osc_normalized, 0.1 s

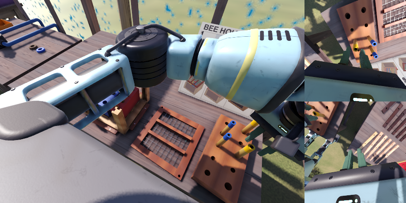R 438 -364 302, -1 0 -100, 72 -70 -1, 14. L 429 -139 145, 0 1 -100, 59 81 1, 29. Base. Head 29 52. Camera 188 36 484, 55 30 -78, 48 -88 0

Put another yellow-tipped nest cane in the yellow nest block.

[0.000, 0.000, 0.000, 0.000, 0.000, 0.000, 0.74, 0.002, 0.008, -0.038, 0.000, 0.000, 0.000, 0.48, 0.000, 0.000, 0.000, 0.000, 0.000]
